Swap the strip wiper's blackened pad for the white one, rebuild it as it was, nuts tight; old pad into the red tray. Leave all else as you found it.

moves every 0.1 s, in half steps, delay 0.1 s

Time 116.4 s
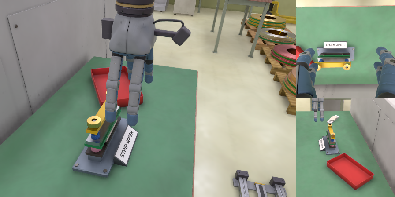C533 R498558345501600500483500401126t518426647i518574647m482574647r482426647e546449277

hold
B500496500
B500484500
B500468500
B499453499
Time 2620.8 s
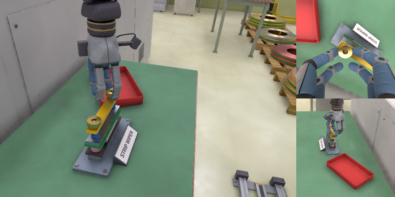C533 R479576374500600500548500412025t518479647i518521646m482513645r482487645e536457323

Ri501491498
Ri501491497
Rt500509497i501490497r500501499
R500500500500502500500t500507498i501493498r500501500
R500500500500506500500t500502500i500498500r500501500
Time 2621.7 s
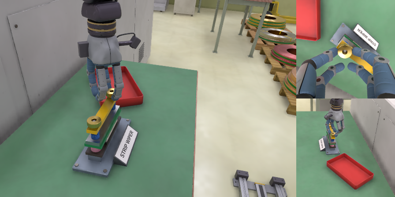C533 R479576374500600500542500409028t518477647i518521647m482512644r482489644e536457322

R498500514498596500500t500498499i500503500m500504500r500496500
R500500516500608500500t500494500i500507500m500510501r500489501
R502500516500610500500t500493500i500507500m500513502r500487502
R506502517498610500500t500496500i500505500m500511502r500488502
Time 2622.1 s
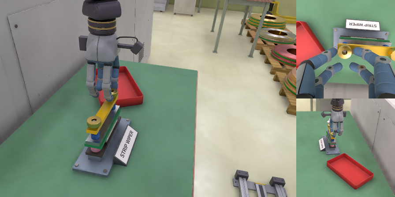C533 R479576377500600500473500404038t518472647i518527647m482520645r482480645e535458324

R508502515498610500500t500499500i500501500m500507502
R512500513500612498500t500501500m500504501r500496501
R513498511500612498500
R515500508500610500500
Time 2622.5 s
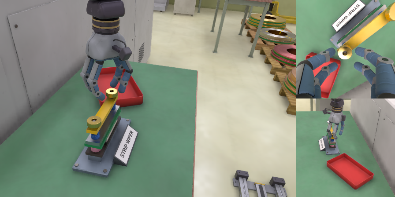C533 R481576380500600500413500451040t518472647i518528647m482527647r482473646e536458326

R515500504500610500500r500499500
R516500500498610500500
R518500498498610500500
R518500496500612500500
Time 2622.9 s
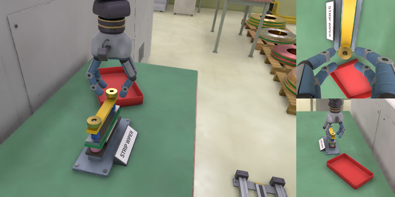C533 R484576380500600500401500516040t518472647i518528647m482528647r482472647e537458326

R513500492500612500500
R511500489500610500500
R511500489498602500500
R507500491498568500500
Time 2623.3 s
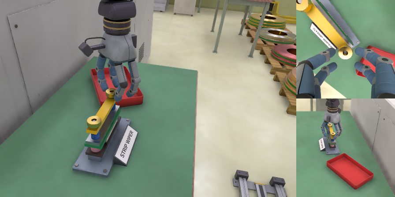C533 R487576378500600500448500585040t518472647i518528647m482528647r482472647e540456324

hold
hold
hold
Rt500504500i500496500m500497500r500503500
Rt500505500i500495500m500495500r500505500
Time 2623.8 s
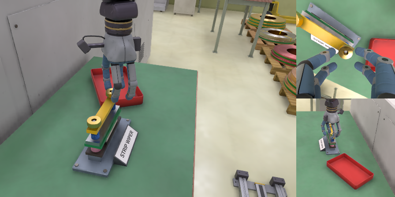C533 R487576378500600500458500591039t518472647i518527647m482527647r482472647e540456324

Rt500505500i500495500
Rt500505500i500495500m500495500r500505500
Rt500505500i500495500m500495500r500505500
Rt500504500i500495500m500495500r500505500
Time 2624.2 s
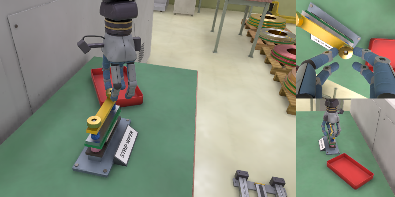C533 R487576378500600500458500591028t518479647i518522647m482521647r482478647e540456324

Rt500503499i500495499m500496499r500504499
Rt500507497i500489496m500492497r500508497
Rt500511495i500483493m500487494r500513494
Rm500488495r500512495
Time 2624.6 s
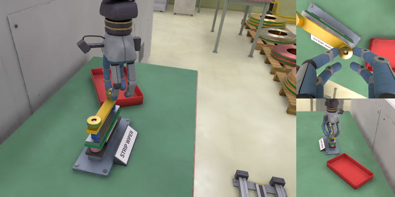C533 R487576378500600500458500591025t518480646i518521647m482513644r482487644e540456324

R500500500500496500500t500513496i500482494m500490497r500509497
R498500502500486500500m500496499
R498500504500470500500
R495500507502450500500t500512496
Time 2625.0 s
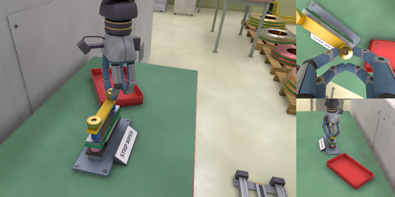C533 R487576378500600500453500588024t519480646i518520646m482506642r482493642e540456324

R493500507502426500500t500510496i500485495m500500501r500501500
R489500509500404500500t499509497i500487496m500502501r500498501
R487500510500392500500t499508497i500488496m500503501r500497501
R485500508502386500500t499506498i500490497m500503501r500496502
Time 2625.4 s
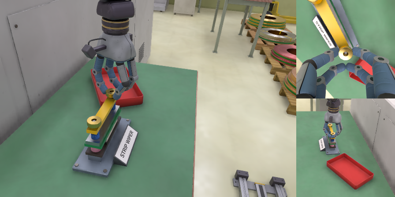C533 R485576379500600500414500550023t519481646i518520647m482508643r482492642e539457325

R485498506502386502500i500491497m500504501r500496501
R482500500500386500500
R482500500500386500500t499508498i500489497m500499500r500501500
R483500494502384500500t499509497i501488496r500502499
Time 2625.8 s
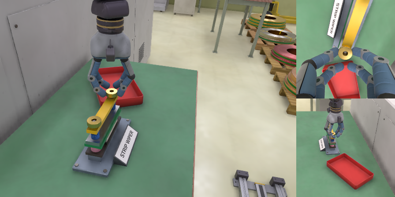C533 R482576380501600500407500464024t519480647i518520646m482511644r482488644e536458326

R485498492502386502500t499511496i501485495m500495498r500505498
R486498487502386502500t499512496i501485495m500495498r500505498
R490500485500386500500t499510497i501488496m500499500r500501500
R492498485500384502500i501488496
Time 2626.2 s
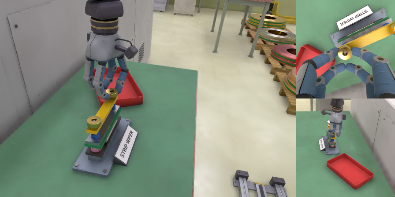C533 R479576378500600500460500408024t519479647i518519646m482507642r482492642e535458325

R496500482500384500500t499509497i501489497m500502501r500498501
R502500482502386500500t499508497i501491497m500503501r500497501
R500500484502398500500i501493497m500504501r500496501
R505500487500418500500t500505499i501496499m500507502r500493502
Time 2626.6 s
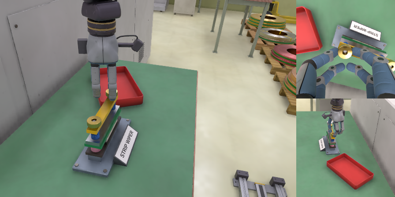C533 R479576374500600501536500407025t519479647i518520647m482510644r482490643e536457323

R501500492500444500500t500507498i501493498m500503501r500497501
R502500496t500510497i501488496m500497499r500503499
R502500498500492500500i501488497
Rt499507498i501493498m500501500r500499500
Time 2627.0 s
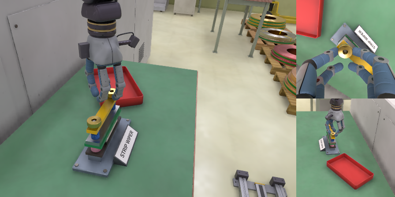C533 R480576373500600500558500419024t519479647i518520646m482510644r482489643e536457322

R500500500t499506498i501494498
R500500500500504500500t500503499i501497499m500502501r500498501
R500500500500510500500t501500500i500499500m500498500r500502500
R498500502500520500500i500501500m500498499r500502499
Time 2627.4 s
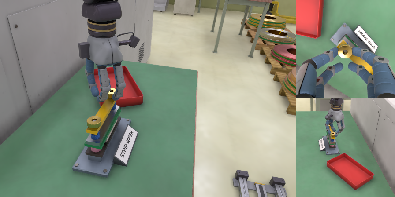C533 R480576373500600500556500417026t519478647i518520647m482512644r482487644e536457322

R496500504498534500500t500499500m500499499r500501499
R497500510498560500500i500501500m500501500r500499500
R498500514500588500500i500501499m500502500r500498500
R498500516500608500500t500496500i500505500m500506501r500494501
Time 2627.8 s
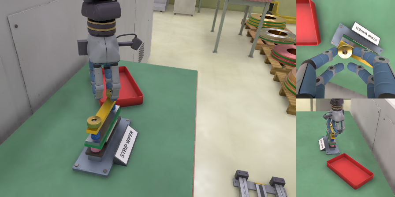C533 R479576375500600500519500402029t519477647i518522647m482511644r482488643e535458323

R500500516500614500500t500493499i500508500m500513502r500487502
R504500518498616500500t500495499i500506500m500514502r500487502
R508502515498616500500i500503500m500511502r500489502
R512502515498616500500
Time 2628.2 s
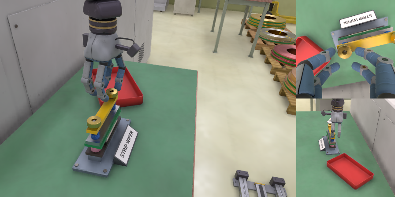C533 R479576378500600500451500413041t519471647i518528646m482523645r482477645e535458325

R513500511500616500500m500503501
R515500508500616498500
R517500504500616498500
R518500502498616500500m500501500
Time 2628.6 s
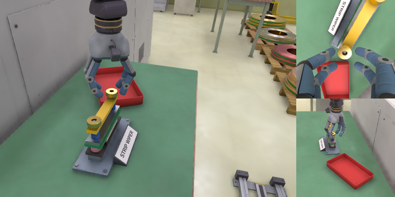C533 R483576380500600500401500486041t519471646i518528646m482527647r482473646e537458326

R518500498498616500500
R518500496500616500500
R515500492500616500500
R513498488500616500500
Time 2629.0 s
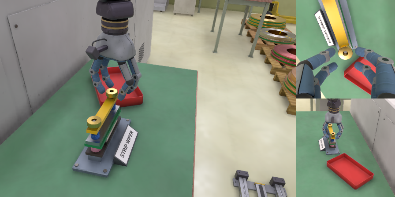C533 R486576379500600500422500562041t519471646i518528646m482528647r482473646e539457325

R509500487498616500500
R508502483498616500500
R504502483498616500500
R500500482500616500500
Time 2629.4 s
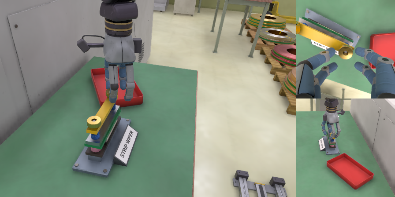C533 R488576376500600500491500600041t519471646i518528646m482528647r482473646e540455323

R498500482500616498500
R494500483498616500500
R490500485498616500500
R486500487498616500500
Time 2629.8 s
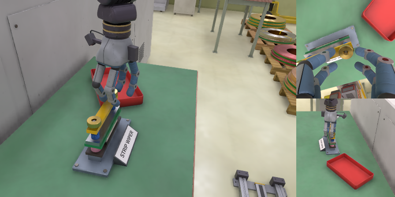C533 R487576373500600500566500575041t519471646i518528646m482528647r482473646e540455321

R485500492500616500500
R483500494500616500500
R483500496498616500500
R482500500498616500500
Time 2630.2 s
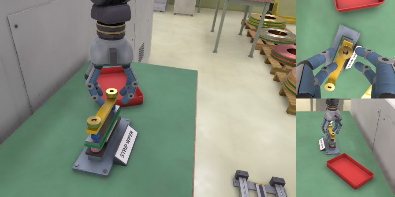C533 R483576371500600500600500503041t519471646i518528646m482528647r482473646e538455321

R482500504498616500500
R486500504500592498500
R494500503500548498500
R498500500500514500500
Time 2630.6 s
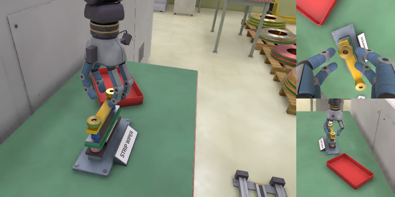C533 R481576372500600500584500445041t519471646i518528646m482528647r482473646e537456321

hold
hold
Rt500503500i500497500m500497500r500502500
Rt500506500i500493500m500495500r500506500
Rt500510500i500490500r500504500
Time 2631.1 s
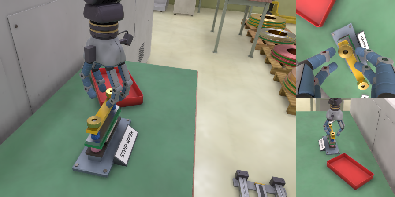C533 R481576372500600500583500445036t519474646i518526646m482526647r482475646e537456321

Rt500504500i500495500m500495500r500504500
Rt500504500i500495500m500495500r500504500
Rt500499500i500501500m500495500
Rr500504501
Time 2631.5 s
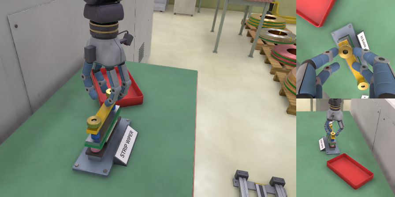C533 R481576372500600500583500445027t519478647i518522647m482520647r482480646e537456321

Rt500504499i500493498m500496499r500503499
Rt500510497i500486496m500490496r500509497
Rt500513496i500481493m500485494r500514494
R502500500500494500500
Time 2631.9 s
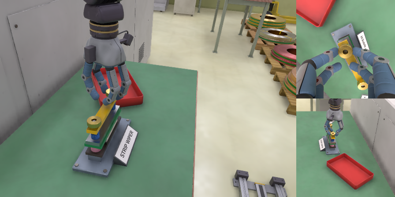C533 R481576372500600500583500445025t519480646i518521647m482511643r482488644e537456321

R502500500500486500500t500513496i500481493r500508497
R506500499500470500500m500497499
R508500497500450500500i500482494r500502500
R512500497500426500500t499511496i500483495m500499500r500501500
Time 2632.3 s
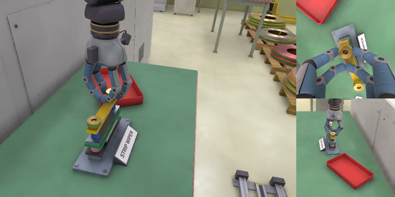C533 R482576372500600500593500463024t519480647i518520646m482506642r482493642e537456321

R514500498500402500500t499510497i500486496m500500501r500499501
R516500500502388500500t499509497i500487496m500502501r500498501
R518500502502382500500t499508497i500488496m500503501r500497501
R517500506502380500500t499506498i500490497m500504501r500496501
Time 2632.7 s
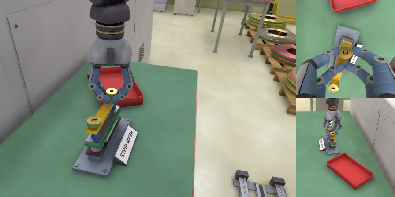C533 R485576371500600500594500534025t519480647i518521647m482508643r482491643e539455321

R514500513500380500500t499505499i500491498m500505502r500495502
R512500515500382500500t500506498i500490497m500502501r500497501
R508500515500382502500t500508498i500487496m500499500r500501500
R506500515500380500500i500488496
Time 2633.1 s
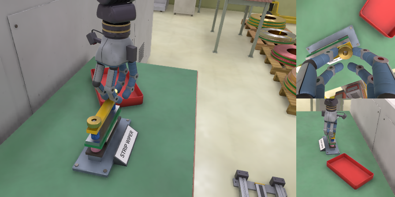C533 R487576374500600500539500592025t519480647i518521647m482511644r482487644e540455322

R502500518502380500500m500499499r500502499
R498500518502380500500t499506498i500489497m500501500r500499500
R498498516500382500500t499505498i500492498m500503501r500497501
R492500515500382500500t499504499i500493498m500504502r500496502
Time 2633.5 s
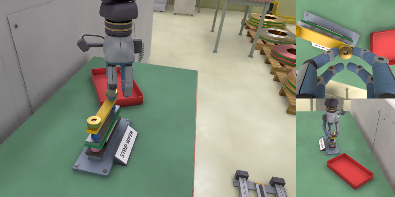C533 R487576378500600500458500591024t519480647i518520647m482511644r482488644e540456324

R489500513502380500500t499505498m500503501r500497501
R487500512502380500500
R483500508500382500500
R483498506500382500500t500507498i500489497m500497499r500502499
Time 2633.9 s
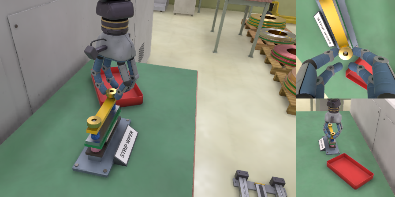C533 R485576380500600500405500531025t519480647i518521647m482513645r482485645e538457325

R482500500500382500500t500510497i500486495m500494498r500506498
R482498498502380502500t499512496i500483494m500491497r500509497
R483500496502380502500i500485495m500494498r500506498
R485500490502382502500t499510496i501487495m500498499r500502499
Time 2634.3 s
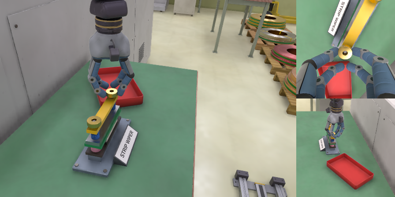C533 R481576379500600500413500450023t519480647i518519647m482507643r482492643e536458325

R485500490502382500500t499508497i501490497m500503501r500497501
R490500485500380500500t499506498i501492498m500506502r500494502
R492500485500380500500i501493498m500506502r500494502
R496500482500382500500t499507498i501491497m500503501r500497501
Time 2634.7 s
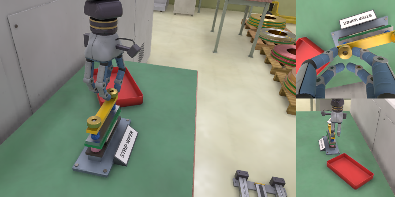C533 R479576377500600500478500403025t519479647i518520647m482511644r482488644e535458324

R500500480502382500500t500509497i501488496m500498499r500502499
R502500482502394502500t500511496i501486495m500495498r500505498
R505500487500414502500i501486495m500494498r500506498
R503500492500444500500i501486495
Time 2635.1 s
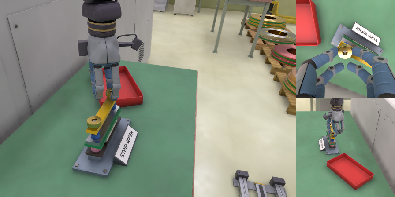C533 R480576374500600500548500412024t520479647i518520647m482508643r482490643e536457323

R500500496500474500500i501486495m500498499r500502499
R500498498t499510497i501487496m500501500r500499500
Rt499509497i501489496
Ri501489497m500502501r500498501
R500500500500502500500t500505499i500495499m500501501r500499501
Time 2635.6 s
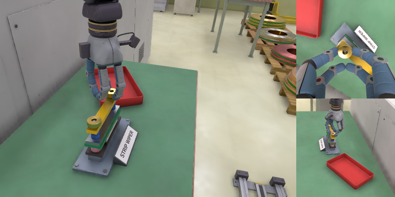C533 R480576373500600500558500418024t519479647i518519647m482508643r482491643e536457322

R498500500500508500500t500501500i500499500m500499500r500501500
R498500502500520500500t500499500i500501500m500499500r500501500
R496500504500536500500m500500499r500500499
R497500508500558500500t500499499i500501499m500501499r500499499
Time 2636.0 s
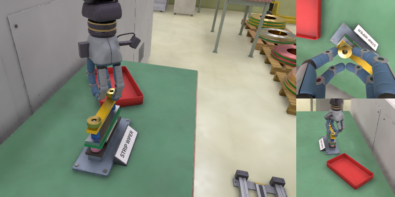C533 R479576374500600500546500411028t519477647i518521647m482507643r482491643e536457322

R497500512498584500500m500502500r500498500
R500500516498602500500t500496500i500505500m500506501r500494501
R500500518498608498500t500492500i500507500m500515503r500486503
R504500516500608498500t499494500m500516503r500485503
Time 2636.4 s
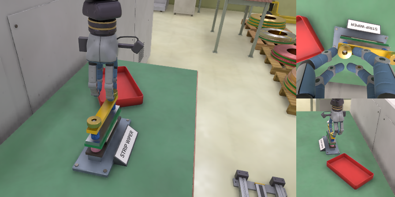C533 R479576377500600500483500401035t519473647i518525647m482513643r482486643e535458324

R506502515500610500500t499498500m500514503r500488503
R510500513500610500500r500493502
R512500513498610500500m500505501r500496501
R515500508498608500500t500501500
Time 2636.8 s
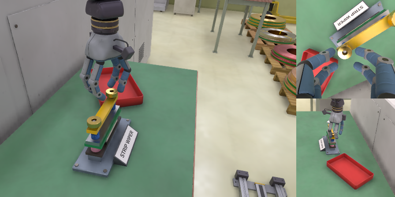C533 R480576379500600500425500434041t518471647i518528646m482526646r482474646e536458325

R515500506500608500500
R516500502500610500500r500499500
R516500500498610500500
R518500498498610500500
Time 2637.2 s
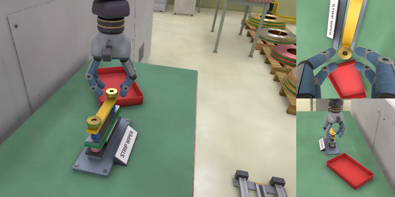C533 R484576380500600500401500514040t518472647i518528646m482528646r482472647e538457325

R516500496498608498500
R513500490500608498500
R511500489500610500500
R509500487500610500500
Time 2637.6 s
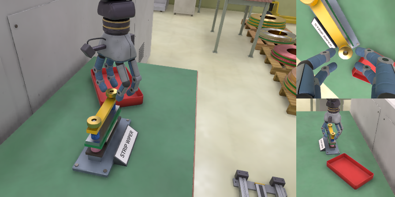C533 R486576379500600500431500572040t518472647i518528646m482528646r482472647e539457325

R508502485498610500500
R504502485498586500500
R503498494500546500500
R500500498
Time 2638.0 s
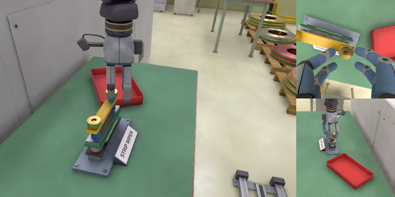C533 R488576376500600500490500599040t518472647i518528646m482528646r482472647e540455323

R500500500
hold
Rt500504500i500497500m500497500r500503500
Rt500505500i500493500m500493500r500505500
Rt500505500i500490500m500494500
